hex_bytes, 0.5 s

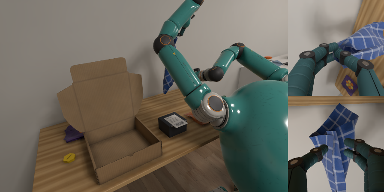R 219 316 968, -47 30 83, -87 1 -49, 29, tips 0 -24 145, 12 23 146, -12 23 146. L 179 61 1059, -34 67 66, 46 73 -51, 0, tips 0 4 145, 12 -4 147, -12 -7 146. Base. Camera 1362, -3 39 92, 100 9 0

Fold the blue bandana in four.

82B8069898D080F857C3A800800800800800800800800800800800800800800800FFF800800800800800800800800800800800800
